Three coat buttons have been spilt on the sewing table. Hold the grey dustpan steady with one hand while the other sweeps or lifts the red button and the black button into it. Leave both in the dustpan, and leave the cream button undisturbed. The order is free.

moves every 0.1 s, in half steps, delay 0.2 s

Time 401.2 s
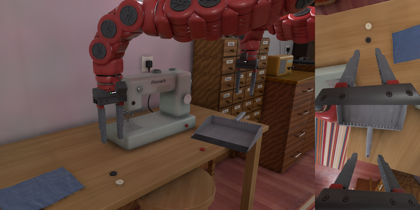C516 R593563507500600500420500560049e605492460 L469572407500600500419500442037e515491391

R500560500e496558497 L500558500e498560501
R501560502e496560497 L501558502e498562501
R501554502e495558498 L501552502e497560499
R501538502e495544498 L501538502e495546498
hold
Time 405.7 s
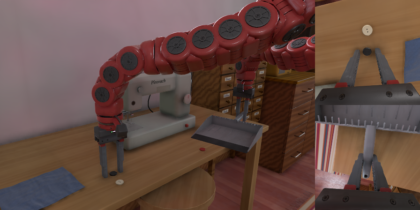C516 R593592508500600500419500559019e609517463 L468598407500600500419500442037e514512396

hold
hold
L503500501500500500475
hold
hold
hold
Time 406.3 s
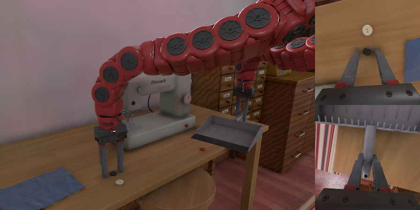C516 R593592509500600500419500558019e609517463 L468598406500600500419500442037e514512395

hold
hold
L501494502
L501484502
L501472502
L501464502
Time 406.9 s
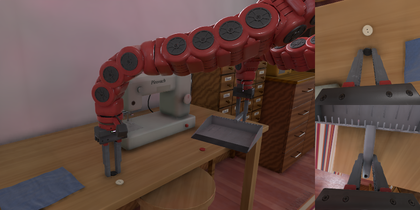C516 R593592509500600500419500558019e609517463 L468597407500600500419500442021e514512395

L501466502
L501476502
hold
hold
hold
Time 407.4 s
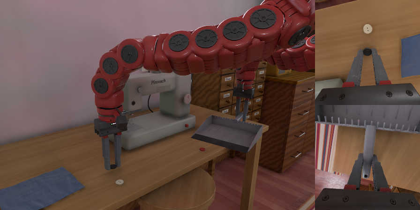C516 R593592509500600500419500558019e609517463 L469592407500600500419500442021e515511392

hold
L504488503
L511474508
L535464527
L563462546
L593470568
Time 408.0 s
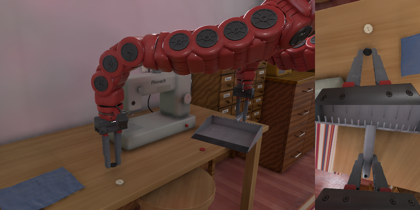C516 R593592509500600500419500558019e608517463 L469590407500600500419500442021e515510391

L615482579499500498500
L626490587
L632498588e543514509
L631500591e540508519
L632502590e538502527
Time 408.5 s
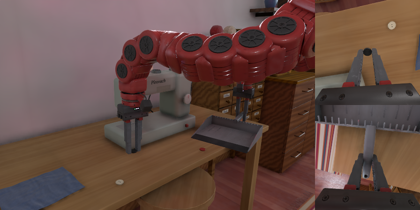C516 R593592509500600500419500559019e608517463 L485585418498600499419498441021e522513386

L631500591e537504539
L631502591e538504545
L631502591e538504554
L628502590e539506561
L631500591e540500567
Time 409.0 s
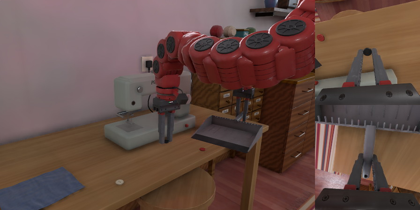C516 R593592509500600500419500558019e608516463 L507585433499600500419499442021e531514391

L630500589e546504573
L630502589e551500577
L627502588e555500582
L627502588e562500585
L627504588e567498587
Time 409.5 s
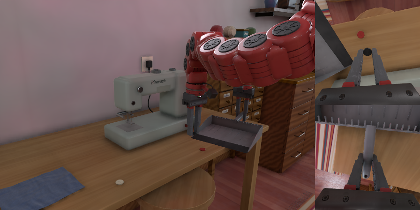C516 R593592509500600500419500558019e608517463 L532585451499600500419499441021e539515405

L623508586e572500584
L616516581
L599528570
L580540557500500500500
L555552539
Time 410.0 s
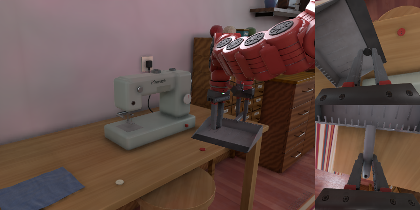C516 R593592509500600500419500558019e608517463 L556586467500600499419499441021e552515421

L536552524
L518546513
L508532507501500502512
L502520504
hold
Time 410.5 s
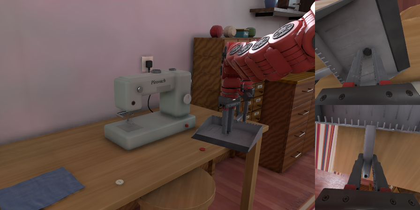C516 R593592509500600500419500558019e608517463 L569595476500600499419500441021e564519429

hold
hold
hold
hold
hold
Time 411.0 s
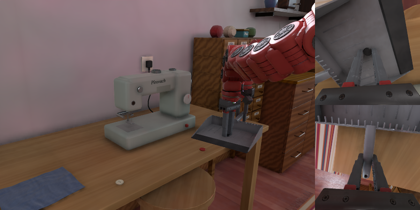C516 R593592509500600500419500558019e608517463 L570597477500600499419499441021e565520429

hold
hold
hold
hold
L499504503
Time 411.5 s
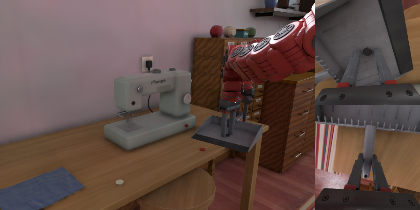C516 R593592509500600500419500558019e608517463 L570597477499600499419499441033e565520429

hold
L499506503
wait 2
L499492503500500500505
L495476498
L480452484
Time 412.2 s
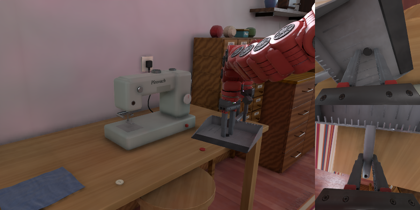C516 R593592509500600500419500559019e608517463 L570597477500600499419499441033e565520430

L462436464
L436440437
L416456411e406472410
L403478396e405476395
L400494390e416488386
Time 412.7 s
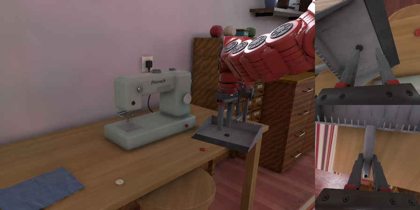C516 R593592509500600500419500558019e608517463 L563587471499600501419500441038e558517425

L404512393e434504390
L412526404499500498500
L431540426
L452548449
L472546470
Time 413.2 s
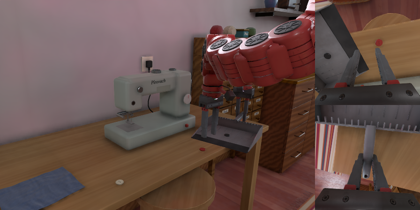C516 R593592509500600500419500558019e608517463 L546587453500600500419500441038e543515405

L486538483
hold
L498512501
hold
hold
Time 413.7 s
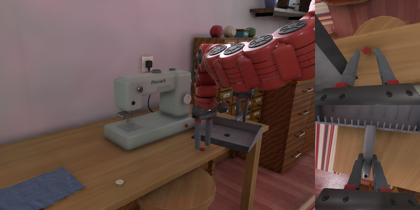C516 R593592509500600500419500558019e608517463 L540595446500600500419500441038e541518398

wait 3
L501498502
L502498504
hold
hold
L501500502
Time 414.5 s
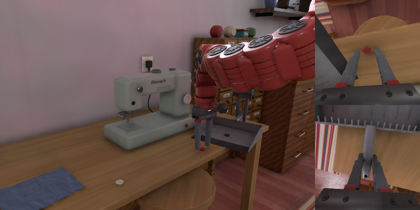C516 R593592509500600500419500558019e608517463 L540595446500600500419500441038e541519398

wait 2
L501504502
L501508502
L501514502
L501516502
L501514502
L501510502
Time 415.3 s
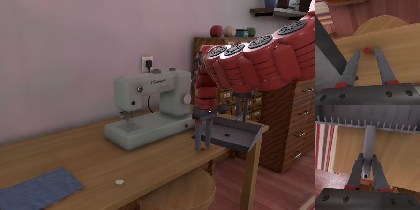C516 R593592509500600500419500558019e608517463 L540596446500600500419500441038e541519398

hold
hold
hold
L501500502498500501475
hold
hold
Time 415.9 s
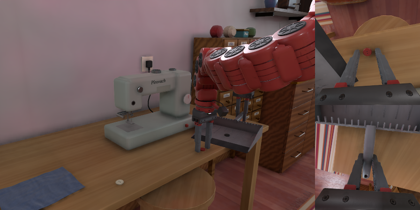C516 R593592509500600500419500558019e608517463 L540598446500600500419500441038e542520398

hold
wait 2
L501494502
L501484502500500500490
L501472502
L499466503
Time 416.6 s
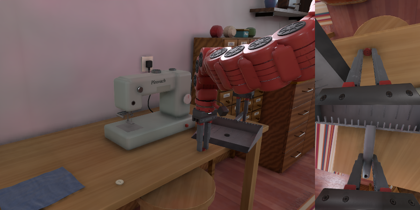C516 R593592509500600500419500558019e608517463 L540597446500600500419500441020e542520399

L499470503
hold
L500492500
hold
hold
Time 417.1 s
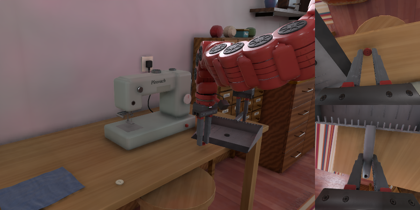C516 R593592509501600500419500558019e608517463 L540592446500600500419500441022e541517398

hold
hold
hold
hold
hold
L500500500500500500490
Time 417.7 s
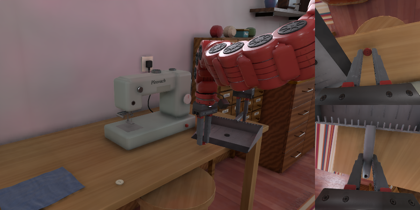C516 R593592509501600500419500558019e608517463 L540592446500600500419500441021e541517398

L500500500500500500490
L500500500500500500490
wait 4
L502490504
L505480509
L517468532
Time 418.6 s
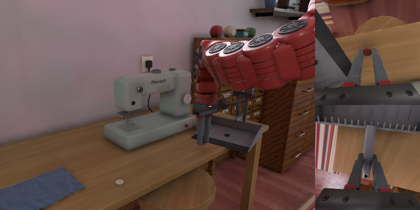C516 R593592509501600500419500558019e608517463 L540591446500600500419500441020e541517398

L531464558
L546470586e526488582
L559478605e539490602
L564488615
L568500618
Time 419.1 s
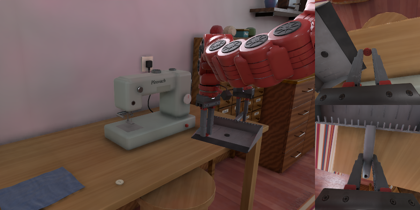C516 R593592509501600500419500558019e608517463 L545586455500600500419500441020e542516405

L565510613
L558522603
L549534583
L540544565
L525550543
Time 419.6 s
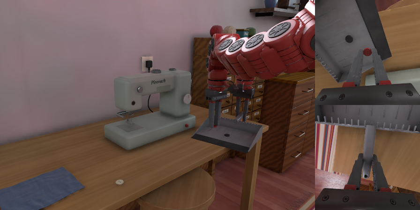C516 R593592509500600500419500558019e608517463 L555586474500600499419500441020e554515427

L514548526
L505540513
L498530505500500500512
L499518503500500500500
hold
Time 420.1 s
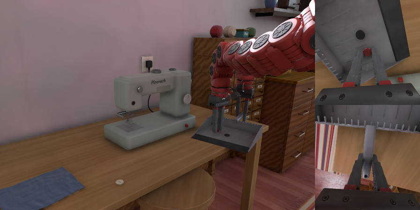C516 R593592509501600500419500558019e608517463 L561595483500600499419500441020e565517436

hold
hold
hold
L501488502
R500500500498500501529 L498474501
L491446496
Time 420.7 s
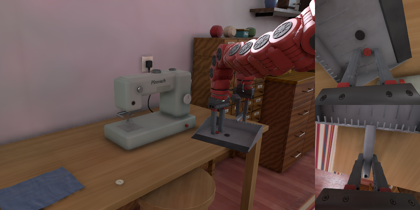C516 R593592509501600500419500558019e608517463 L561597483500600499419500441032e565518436

L476426486
L452420469
R499500503 L430432449
R499492503 L422454444e420472441
R501482502 L426472447e431478444
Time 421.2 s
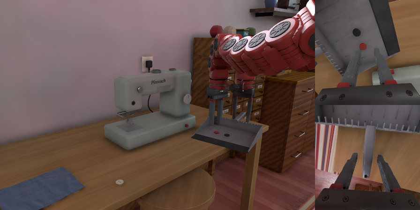C516 R593592508500600500419500558048e608517463 L558587481500600500419500441032e560515433

R501462502 L441486457e449484455
R501444502 L459494470e465490469
R501434502 L475498484
R500436500 L489500492
R500450500
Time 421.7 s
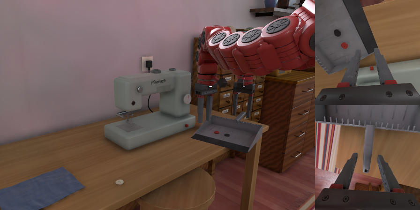C516 R593587509500600500419500558048e607514462 L545580472500600500419500441032e548511424

R501464502
hold
R500492500
hold
hold
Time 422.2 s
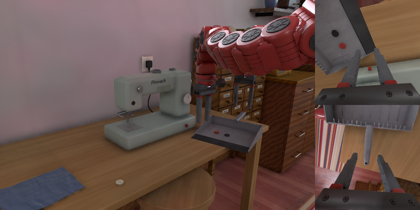C516 R593578509500600500419500559048e605509462 L544580471500600499419500441032e547510423

hold
hold
hold
hold
hold
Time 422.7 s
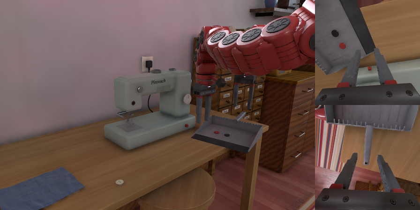C516 R593577509500600500419500558048e604509462 L544580471500600499419500441032e547510423

hold
hold
hold
hold
hold
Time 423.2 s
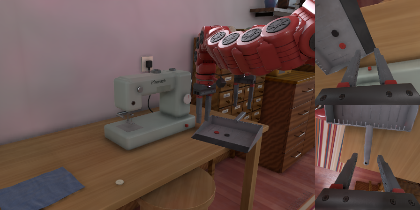C516 R593577508500600500419500558048e604509462 L544580471500600499419500441032e547510423

done
